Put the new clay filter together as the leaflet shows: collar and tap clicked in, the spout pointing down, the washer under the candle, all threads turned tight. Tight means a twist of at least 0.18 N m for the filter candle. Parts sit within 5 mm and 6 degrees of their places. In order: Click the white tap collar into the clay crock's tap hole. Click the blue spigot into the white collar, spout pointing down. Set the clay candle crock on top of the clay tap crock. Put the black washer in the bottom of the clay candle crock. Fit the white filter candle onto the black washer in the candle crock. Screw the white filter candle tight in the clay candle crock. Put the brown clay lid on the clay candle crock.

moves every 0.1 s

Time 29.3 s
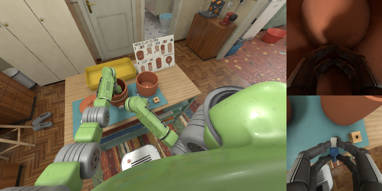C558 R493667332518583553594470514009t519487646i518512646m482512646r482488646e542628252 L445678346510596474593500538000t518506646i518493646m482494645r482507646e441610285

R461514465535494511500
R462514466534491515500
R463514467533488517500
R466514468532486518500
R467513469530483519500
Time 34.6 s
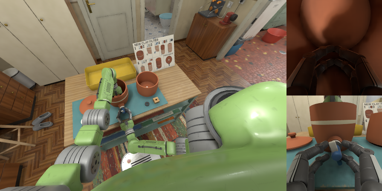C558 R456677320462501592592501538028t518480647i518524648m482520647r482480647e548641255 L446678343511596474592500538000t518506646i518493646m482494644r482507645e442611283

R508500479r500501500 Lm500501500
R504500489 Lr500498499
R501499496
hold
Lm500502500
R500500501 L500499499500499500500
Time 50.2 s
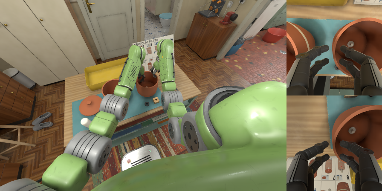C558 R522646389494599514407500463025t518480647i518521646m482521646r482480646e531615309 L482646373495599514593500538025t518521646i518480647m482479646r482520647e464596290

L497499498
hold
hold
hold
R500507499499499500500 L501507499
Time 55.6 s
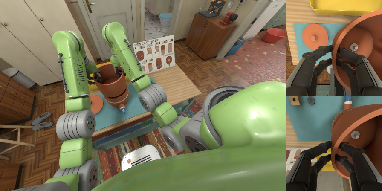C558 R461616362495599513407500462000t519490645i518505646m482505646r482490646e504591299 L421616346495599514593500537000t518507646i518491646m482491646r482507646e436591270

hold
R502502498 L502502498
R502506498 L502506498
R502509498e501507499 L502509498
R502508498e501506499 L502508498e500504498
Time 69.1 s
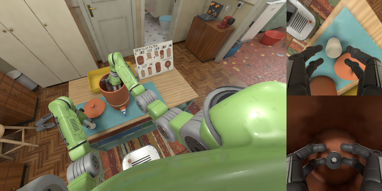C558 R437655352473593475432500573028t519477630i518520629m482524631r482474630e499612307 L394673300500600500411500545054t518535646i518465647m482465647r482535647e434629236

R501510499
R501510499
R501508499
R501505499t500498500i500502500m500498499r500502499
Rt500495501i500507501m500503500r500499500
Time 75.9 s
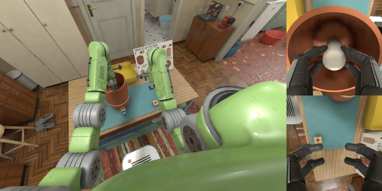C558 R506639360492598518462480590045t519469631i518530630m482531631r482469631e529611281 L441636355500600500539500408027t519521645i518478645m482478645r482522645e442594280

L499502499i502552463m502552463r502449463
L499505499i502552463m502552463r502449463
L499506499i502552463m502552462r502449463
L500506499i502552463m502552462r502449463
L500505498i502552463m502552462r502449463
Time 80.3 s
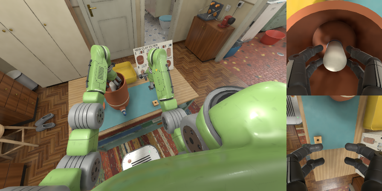C558 R506639360492598518462480590045t519469631i518530630m482531631r482469631e529610280 L441640355500600501596500473053t518535646i518466647m482466647r482535646e442590278

hold
L500498498r500499500
L500497498500487500500t500499500
L500498498500463500500
L500499499500444499500
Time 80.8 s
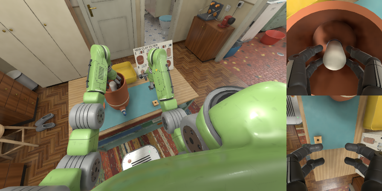C558 R506639360492598518462480590045t519469631i518530630m482531631r482469631e529610280 L441640355500600501600500506053t519534646i518466647m482466647r482535647e442591279

L499499499500438499500
L499499499500437500500
L500499498500437500500
L500500498500437500500
L500500498500437500500
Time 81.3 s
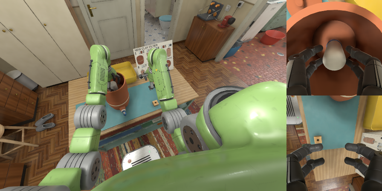C558 R506639360492598518462480590045t519469631i518530630m482531631r482469631e529610280 L441640355500600500539500592052t519534646i518466647m482466647r482535647e442597280

L500499499500437500500
L500499499500437499500e499505503
L500499499500437499500
L499500498500437500500e500500502
Re499502501 L499500498500437500500e500498500
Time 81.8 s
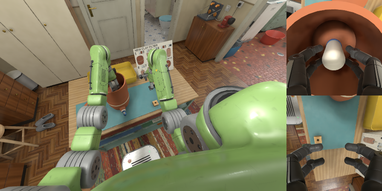C558 R506640360492598518462480590045t519469631i518530630m482531631r482469631e529610280 L441641355500600500433500575052t519534646i518466647m482466647r482535647e442601281

L500499498500437500500
L500499498500438500500e500502503
L500498499500437499500e499499503
L499500499500437499500e499498502
L499500499500437500500e499500501
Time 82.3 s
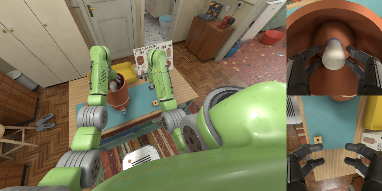C558 R506640360492598518462480590045t519469631i518530630m482531631r482469631e529611280 L441641355500600500404500473052t519534646i518466647m482466647r482534647e442601281

L500499498500437500500e500500502
L500499498500437500500e500500501
L500499498500437500500t500495500i500506500m500506500r500494500e499499501
L500499498500437500500t500489500i500511500m500512500r500489500e499499501
L500499499501451500500t500488500i500512500m500512500r500488500
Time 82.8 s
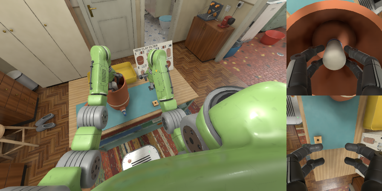C558 R506640360492598518462480590045t519469631i518530630m482531631r482469631e529611280 L441641355500600500481500402039t519527646i518472647m482473647r482528647e442601281

Re500501501 L499499499501474500500t500495499i500508498m500508498r500492498e499499500
L499499499500492499500t500483493i500526490m500526489r500474490
Lt500467484i500544475m500544474r500456475
Lt500463480i500549468m500549468r500451469
L500498498501514500500t499469485i500541477m500540477r500459477
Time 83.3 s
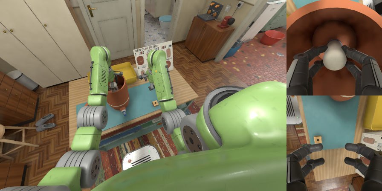C558 R506641360492598518462480590045t519469631i518530630m482531631r482469631e529612280 L441642355501600500493500400029t520523645i518478645m482479645r482522645e442601281

L500498498501537501500t499471486i500539479m500538479r500461479
L500498498501555501500t499472487
L500498498500562500500t499470486i500542477m500541477r500459477
L500498498500564500500t499466482i500546471m500545472r500454472
L499498498500563500500t499463479i500550466m500549466r500451466
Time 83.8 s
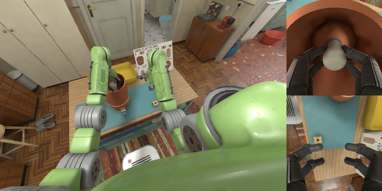C558 R506641360492598518462480590045t519469631i518530630m482531631r482469631e529612280 L441642355500600500412500452029t519523645i518478645m482479645r482522645e442598280

L499498498500563500500t499461477i500551463m500550464r500449464
L499498498501563500500
L499498498501563500500
L499498498501563501500
L499498498500563501500e500494502
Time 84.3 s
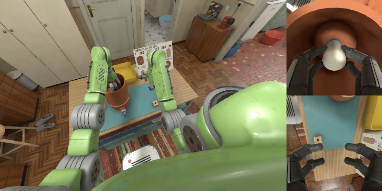C558 R506641360492598518462480590045t519469631i518530630m482531631r482469631e529612280 L441642355500600500418500557028t520522645i518478645m482479645r482522645e442593278

L499498498500563501500
L498498498500563500500e499498501
L498497498501563500500e499501501
L498497499501563500500e499502502
L499498499501563500500
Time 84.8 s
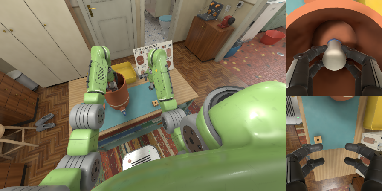C558 R506640360492598518462480590045t519469631i518530630m482531631r482469631e528611281 L441641355500600500516500599028t520522645i518478645m482479645r482522645e442591279

L499497499501563500500e500498501
Re499500502 L499497499501563500500e500502502
L499497499501564500500
L499497499501563500500
L499497499501563500500t499479491i500531486m500530486r500470486
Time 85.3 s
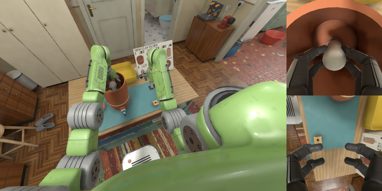C558 R506639360492598518462480590045t519469631i518530630m482531631r482469631e529611281 L441641355500600500596500529029t520522645i518478645m482479645r482522645e442589278

L500497499501563500500t500499500i500501500m500501500r500499500
L500497499500550500500t500501500i500499500m500499500r500501500
L500498499500526500500t500501500i500499500m500499500r500501500
Lt500501500i500499500m500499500r500501500
Lt500502500i500499500m500499500r500501500
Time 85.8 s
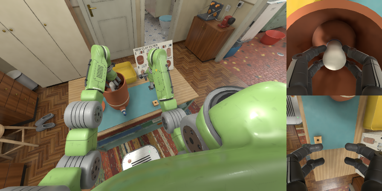C558 R506639360492598518462480590045t519469631i518530630m482531631r482469631e529611281 L441640355500600500596500472035t520525645i518474646m482476646r482525646e442585278

Lt499509500i500492500m500491500r500508500
Lt499511500i500490500m500489500r500510500
L500499499500487500500t499507501i500492501
L500499498500463500500t499502501i500497501m500496501r500504501
L500499498500444500500
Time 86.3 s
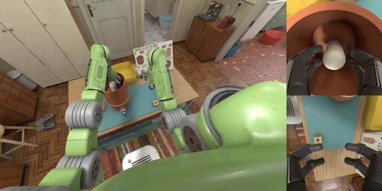C558 R506639360492598518462480590045t519469631i518530630m482531631r482469631e529611281 L441640355500600500600500495053t519535646i518465647m482465646r482534646e442586278

L500500498500438499500i500501500
L500500498500437499500m500501500r500499500
L499500498500437500500
L499499498500437500500
L500499499500436500500
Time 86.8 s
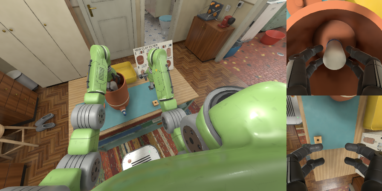C558 R506639360492598518462480590045t519469631i518530630m482531631r482469631e529611281 L441640355500600500538500592052t518534646i518466647m482466647r482534647e442593279

L500499499500437500500
L500499499500437500500
L500499498500437500500
L500500498500437500500
L500500498500437499500
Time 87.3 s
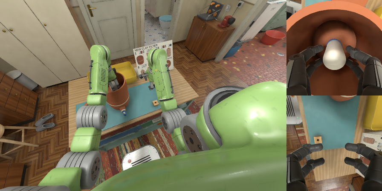C558 R506639360492598518462480590045t519469631i518530630m482531631r482469631e529611281 L441640355500600500433500575052t518534646i518466647m482466647r482534647e442599281

L500499499500437499500e499502503
L499499499500437500500e499497502
L499499499500437500500
L500500498500437500500e499503502
L500498499500437499500e499499502
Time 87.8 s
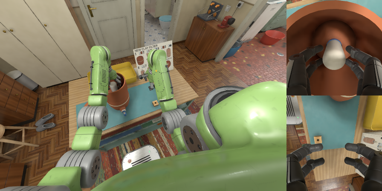C558 R506640360492598518462480590045t519469631i518530630m482531631r482469631e529612281 L441641355500600500404500473052t518534646i518466647m482466647r482534647e442602281

L500499498500437499500
L499500498500437500500
L500499498500451500500
L500499499500474500500
hold
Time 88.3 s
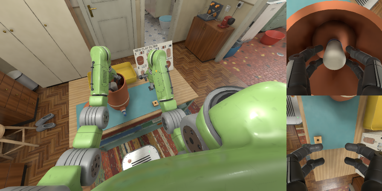C558 R506641360492598518462480590045t519469631i518530630m482531631r482469631e529611280 L441642355500600500452500412052t518534646i518466647m482466647r482534647e442605282

hold
Le499487495
Le499487495
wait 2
L500499498500475500500t500497500i500503500m500503500r500497500e499498500
L500499498500454500500t500492500i500509500m500509500r500492500
L500499498500462500500t500488500i500512500m500512500r500488500
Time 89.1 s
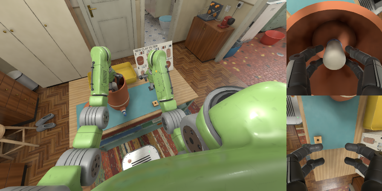C558 R506641360492598518462480590045t519469631i518530630m482531631r482469631e529612280 L441642355500600500481500402047t518531647i518469647m482468647r482532647e442605282

Lt500496500i500507499m500507499r500493499e499493497
Lt500482494i500526491m500526491r500473491
Lt500468484i500544475m500545475r500456475
L499499498501504500500t500459475i500554461m500554461r500446461
L499498498501525500500t500462477i500552462m500552462r500447462
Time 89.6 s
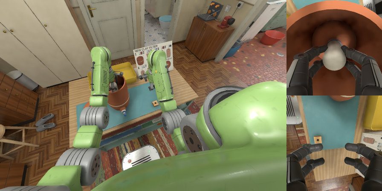C558 R506641360492598518462480590045t519469631i518530630m482531631r482469631e529612280 L441643355500600500492500400028t519521645i518478645m482478645r482523645e442605282

L500498498500548500500t499463478m500551463r500448463
L500498498500560500500r500449464
L500498498500563500500t498464479
L500498498500563500500
L500497498500563500500
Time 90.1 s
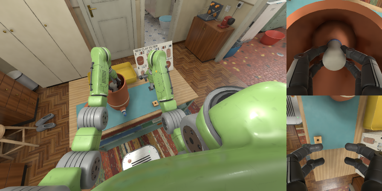C558 R506641360492598518462480590045t519469631i518530630m482531631r482469631e529612280 L441643355500600500413500451027t520521644i518478645m482478645r482522645e442602280

L500497498500563500500
L500498498500563501500
L500497498500563501500
L500497498500564500500
L500497498500563500500
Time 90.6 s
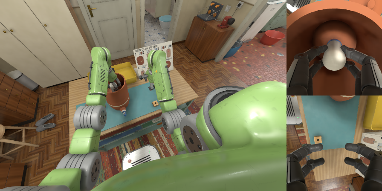C558 R506641360492598518462480590045t519469631i518530630m482531631r482469631e529612280 L441643355500600500418500558027t519521644i518478645m482478645r482522645e442596279

L500497498501563500500
L500497498501563501500
L500497498501564501500e500493502
L500497498500563501500
L500497498500563500500e500497502
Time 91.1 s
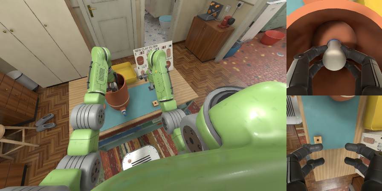C558 R506641360492598518462480590045t519469631i518530630m482531631r482469631e529612280 L441643355500600500506500600027t519521644i518478645m482478645r482522645e442592278

L500497498501563500500e500500501
L500497498501563500500t499472486i501543476m501542476r501458476e500501501
L500497498501563500500t500490497i500516495m500516495r500484495e500499501
L500497498501560500500t500501500i500500501m500500501r500500501
L500497498501539500500t500501500i500499500m500499500r500501500
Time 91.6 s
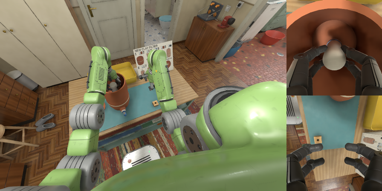C558 R506641360492598518462480590045t519469631i518530630m482531631r482469631e529611280 L441642355500600500595500530030t520522645i518477646m482477646r482524646e442591278

Lt499501499i500499499m500499499r500501499
Lt499501499i500499499m500499499r500501499
L500499499500500500500t499505500i500495500m500494500r500505500
Lt499510501i500491500m500491500r500509500
L500499498500496500500t499511502m500490501r500508501
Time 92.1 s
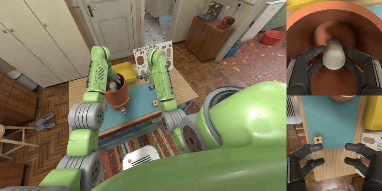C558 R506641360492598518462480590045t519469631i518530630m482531631r482469631e529611280 L441642355500600501599500516042t519528645i518471646m482471646r482529646e442590278

L499499498500475500500t500506501i500495500m500494500
L499500498500452500500t500501501m500498501
L499500498500440500500m500501500
L500500498500437499500
L500499499500437499500
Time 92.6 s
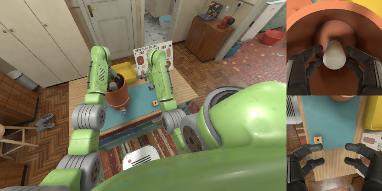C558 R506641360492598518462480590045t519469631i518530630m482531631r482469631e529611280 L441642355500600501559500581052t519534647i518466646m482466647r482534647e442594279

L500499499500437500500
L500499498500437500500
L500500498500437500500
L500500498500437499500
L500499499500437499500
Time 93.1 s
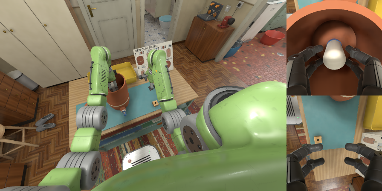C558 R506640360492598518462480590045t519469631i518530630m482531631r482469631e529611280 L441642355500600501453499588052t519534647i518466646m482466646r482534647e442601281

L499499499500437500500e499505504
L499499499500437500500e500500503
L500499498500437500500e500499502
L500499498500437499500e499499501
L500499498500437499500e499499501
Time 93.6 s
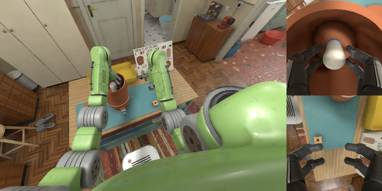C558 R506641360492598518462480590045t519469631i518530630m482531631r482469631e529612280 L441642355500600500400500496052t519534647i518466646m482466646r482534647e442602281

L500499498500437499500e499499502
L500500498500437500500e500500502
L499500499500437500500e500500502
L499499499500437500500e499499502
L500499499500437499500t500497500i500502501m500503500r500497500e499500502
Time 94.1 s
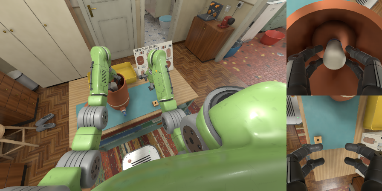C558 R506641360492598518462480590045t519469631i518530630m482531631r482469631e529612280 L441642355500600500460500408052t519534647i518466646m482466646r482534647e442602281

L500499498500437499500t500491500i500508501m500508500r500492500e500500501
L500500498500441500500t500488500i500512500m500512500r500488500
L499499498500462500500t500496500i500505500m500504500r500495500
L500499498500484500500t500488496i500517495m500517495r500483495
Lt500475488i500535483m500536483r500465483
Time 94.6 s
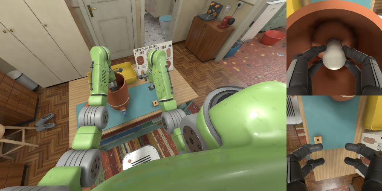C558 R506641360492598518462480590045t519469631i518530630m482531631r482469631e529612280 L441642355500600500537500407034t519524646i518475646m482475646r482525646e442603282

Lt500461478i500551466m500552466r500449467
Lt499461476i500552462m500553462r500448463
Lt499462477i500551464m500552463r500449464
L500496498
L500495498
Lt498463478
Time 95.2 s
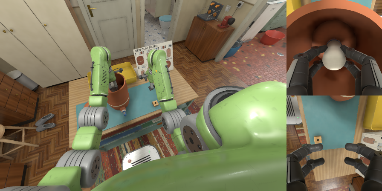C558 R506641360492598518462480590045t519469631i518530630m482531631r482469631e529611280 L441642355500600500537500407027t520521645i518478645m482478645r482522645e442603281

hold
hold
L500495498501524500500
L500496498501547500500
L500496498500559500500
L500496498500559500500
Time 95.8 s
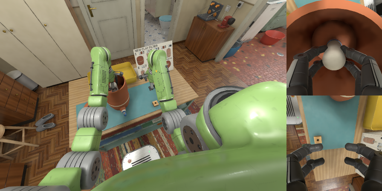C558 R506640360492598518462480590045t519469631i518530630m482531631r482469631e529611280 L441642355500600500486500401027t519521645i518478645m482477645r482521645e443601280

L500496498500559500500
L500496498500560500500
L500496498500560500500
L500496498500559500500
L500497498500559500500
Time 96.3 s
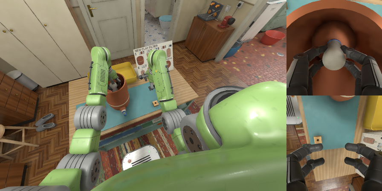C558 R506641360492598518462480590045t519469631i518530630m482531631r482469631e529611280 L441642355500600500407500464027t519521645i518478645m482477645r482521645e443597279

L500497498500559500500
L500497498500560500500
L500497498500559500500
L500497497500560500500
L500497497501560500500e500495499
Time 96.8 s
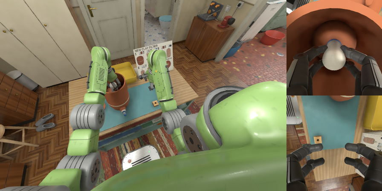C558 R506641360492598518462480590045t519469631i518530630m482531631r482469631e529611280 L441642355500600500423500563027t519521645i518478645m482477645r482522645e442591278

L500497497501560500500e500499500
L500497498500559501500e500501502
L500498498500559501500
Re499499502 L500498498500560500500e500500502
Re499498502 L500498498500560500500e499502502
